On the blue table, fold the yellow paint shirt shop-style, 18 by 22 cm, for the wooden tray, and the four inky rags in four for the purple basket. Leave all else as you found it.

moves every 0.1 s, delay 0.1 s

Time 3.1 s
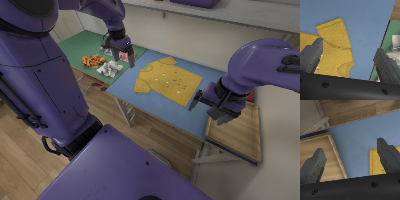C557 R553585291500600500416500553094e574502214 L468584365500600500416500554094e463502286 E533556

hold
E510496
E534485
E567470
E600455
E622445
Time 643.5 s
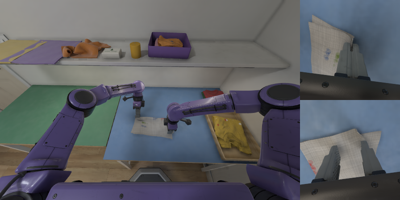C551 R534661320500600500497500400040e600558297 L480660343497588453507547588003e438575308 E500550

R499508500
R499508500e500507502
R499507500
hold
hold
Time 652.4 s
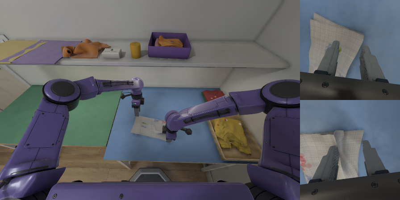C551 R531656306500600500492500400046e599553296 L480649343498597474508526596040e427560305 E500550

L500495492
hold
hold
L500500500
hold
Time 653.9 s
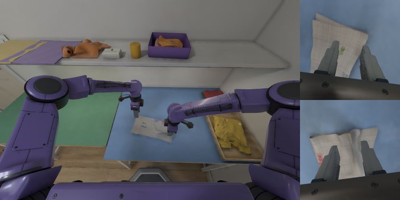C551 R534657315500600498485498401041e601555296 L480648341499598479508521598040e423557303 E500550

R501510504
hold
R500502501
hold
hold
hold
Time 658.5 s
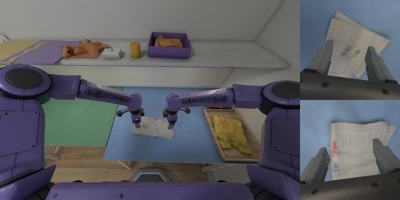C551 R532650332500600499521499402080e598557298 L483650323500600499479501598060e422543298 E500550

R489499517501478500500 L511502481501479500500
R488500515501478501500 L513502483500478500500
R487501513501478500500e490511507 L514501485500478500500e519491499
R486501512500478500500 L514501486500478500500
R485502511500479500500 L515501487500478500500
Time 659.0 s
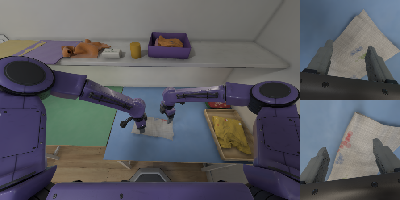C551 R527650338501600499550499413080e593560301 L489650317500600500451500587060e430538297 E500550

R484502509500479500500 L515501489500478500500
R485502507500478500500 L515501491499478500500
R484502505501478501500 L516501493500478500500
R485502504501478501500 L515501495500478500500
R485503502500478500500e491510505 L515502497500478499500e518498499
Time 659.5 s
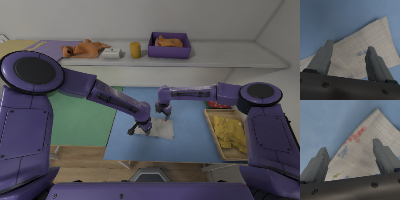C551 R522651341500600499571499430080e588563304 L494651313500600500429500570060e440535296 E500550

R486503502500478500500e492511504 L515503498500478499500
R486504501500478500500 L515504499500478499500
R486505500500478500500 L515505499500478500500
R486505499500478500500 L514506500500479500500
R487506497500478500500 L514506500500478500500
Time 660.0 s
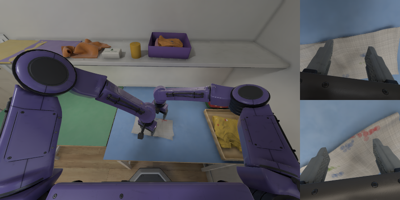C551 R516653342501600499589499455080e584567305 L500652313500600500411500545060e448535296 E500550

R486507496500478501500 L514507502501478500500
R487507496500479501500 L513507502501479500500
R488506496500482501500e495511502 L512506502501482499500
R491504497500486500500 L509504502500486499500
R495503497 L506503501
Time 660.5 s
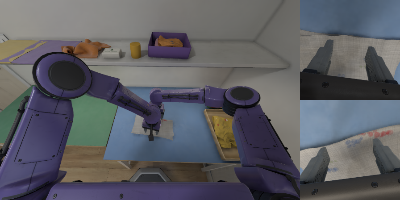C551 R510656340500600499599500484080e581571306 L506655313500600501401500516060e456535295 E500550

R497502499500496500500 L503502501500496500500
R499501499
L500500500
hold
hold
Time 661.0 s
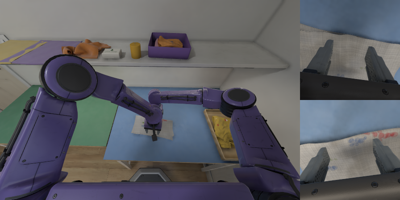C551 R510656340500600499599500488080e581572307 L506656314500600501401500513060e457535295 E500550

R500505500500500500479 L499505500e498505503
R499510500 L499510501
R498514500 L498515501
R498514501501501500500 L498515502499500500500
R498510501 L498511501
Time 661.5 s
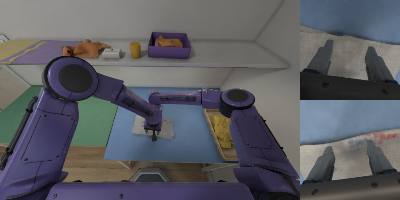C551 R509660340500600499599500488059e580573307 L506659314500600500401500513060e458538296 E500550

R499506500
hold
hold
hold
hold
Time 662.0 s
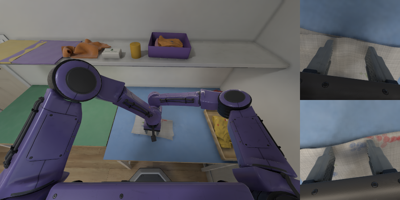C551 R509661340500600500599500487059e579574307 L506661314500600500401500513060e458539297 E500550

R500501500 L500502500
R500503500 L500504500
R500505500 L501506500
R500506500 L501507500
R500507500 L500507500
R500507499 L500507500
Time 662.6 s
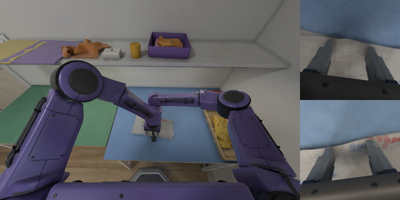C551 R509663340500600500599500487059e579575307 L506663314500600500401500513060e459541297 E500550

hold
R500502500
L500501500
hold
hold
R500500500500500500490 L500501500500500500490
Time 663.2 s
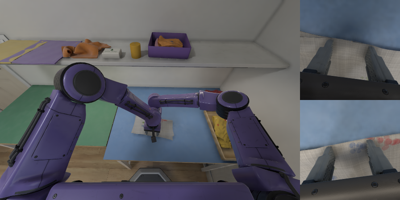C551 R509664340500600500599500487059e579576307 L506664314500600500401500513060e459541297 E500550

R500502500500500500490 L500502500500500500490
R500504500500500500490 L500502500500500500490
R500505500500500500490 L500503500500500500490
R500506500500500500490 L500503500500500500490
R500506500500500500490 L500504500500500500490
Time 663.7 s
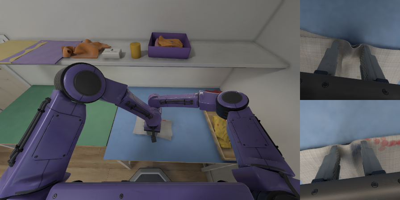C550 R509664340500600500599500487030e578576308 L506664314500600500401500513031e460542298 E500550

R501505500499500500490 L500504500500500500490
R501505500499500500490 L500504500500500500490
R501505500499500500490 L500503500500500500490
R501505501500500500490 L499504500500500500490
R501505501500500500492 L499504501500500500490
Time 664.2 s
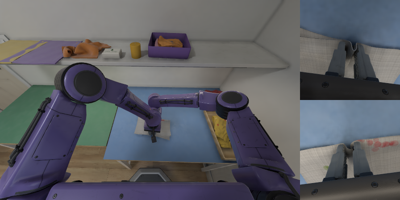C550 R509664340500600500599500487013e578576308 L506664314500600501401500513012e460541298 E500550

R501505500500500500494 L499504501499500500494
R501505500500500500494 L500504500499500500495
R501504500500500500495
R500505501500500500495
L500503500
hold
R501504500 L500504500
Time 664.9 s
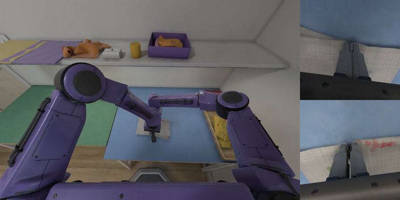C550 R509664340500600500599500487010e579576308 L506664314500600500401500512004e460541298 E500550

hold
hold
R501505501
hold
hold
hold
hold
hold
hold
hold
hold
hold
hold
hold
hold
hold
L500505500
hold
L500504500
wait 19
R500498499 L500498499
R500491498499499499500 L500491498500500500500
R500481496 L500481496
R499471494498499500500 L500471493501500500500
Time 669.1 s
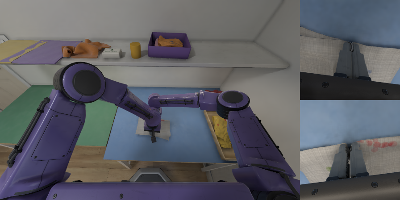C551 R509663339500600500599500487009e579574307 L506663313500600500401500512004e459539296 E500550

R499465491498501500500 L499466491501501500500
R499464490498502500500e508481497 L499465490502503501500
R500464489498503501500 L498465489502504501500
R501465487498504501500 L498465488501504501500e486477485
R502465486498505502500 L498466487501505502500e485478485
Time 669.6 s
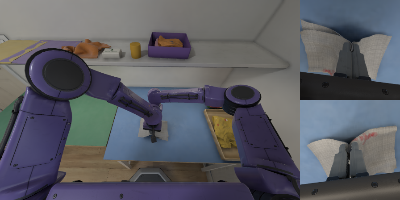C551 R509650336499600498599500485009e583566306 L506650310500600503401500515004e455528290 E500550

R502466485498505502500 L498466486501505502500e485479485
R504467485498506502500 L497467486502506502500e486480484
R505468487499508502500 L496468488503508502500
R506474491500512504500 L496474493503512504500
R506481495502516506500 L495481499504516505500
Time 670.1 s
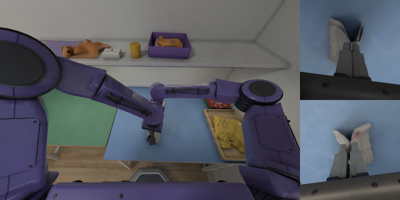C551 R510636330496600496597503477009e588558302 L504636305498600506403497524004e449520283 E500550

R507488499503519507500 L495488505505519507500
R508491502504520508500 L494491508505520507500
R509492503505520508500e523497488 L493492510506520508500
R509493503505520508500e524498487 L492492512506520508500
R510493503505520508500e522499487 L491493514506520508500
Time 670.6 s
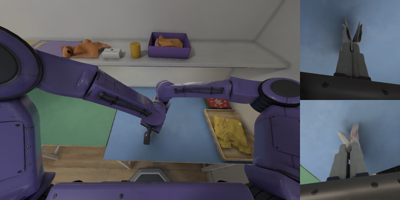C551 R514631330485599505585516450009e597555298 L502631308491598515414484549004e449518281 E500550

R510494503505521508500e520498487 L491494516506520507500
R509495504504521508500e519498487 L491495517506520507500
R508496504504521508500e517498488 L492496518506520507500
R508496505505520507500e515498489 L493497518506520508500
R507497505505520507500 L494497519506520508500
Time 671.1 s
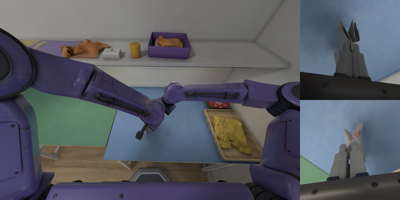C551 R517629332478596515567527431009e605554293 L499629314487596525431473568004e448518281 E500550

R505498505507520506500 L495498520507520507500e497502502
R504499507508520506500 L496499520508520505500e497501501
R504499508510520504500 L497500522510519504500e497501501
R504500509510519504500 L498500523511519503500e498500500
R504500510511519503500 L498500525511519503500e499500501
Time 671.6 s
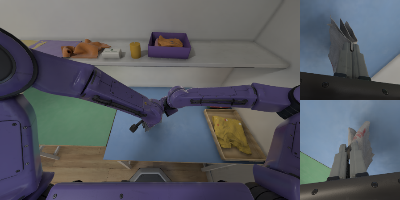C551 R519628335477591534541541418008e608553290 L497628323488591540457459580004e447519282 E500550

R505501512511520503500 L499501526511519503500e498501502
R504502513511520503500 L500501528511519502500e498502503
R504503514511520503500 L500503530511519502500
R504503514511519503500 L500503532511519502500
R505504514511519503500 L500504533511519503500
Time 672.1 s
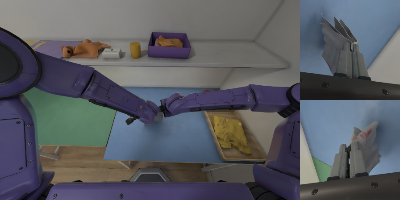C551 R521629340484585551519553417008e605551292 L496629333497584554478447582004e446520283 E500550

R505505515511520503500 L501504533511519503500
R504505515511519503500 L502505533511518503500
R503504513509517502500 L502505529509516502500
R502503510507513502500 L501504523507512501500
R502502506 L501503514505508501500
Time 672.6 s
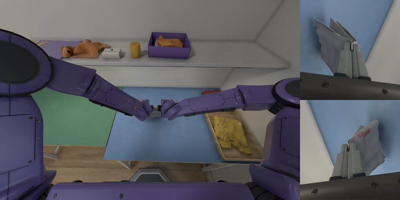C551 R523631345496576565496564424003e598552296 L497631346508576564500435576004e444524288 E500550

R501501503 L500501507
R501500501501501500500
R500500500
hold
hold
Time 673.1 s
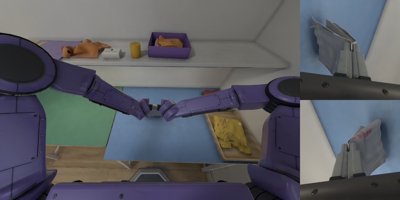C551 R523631346498574567492566426003e597552297 L497631348511574566504433574004e443525289 E500550

hold
hold
hold
hold
hold
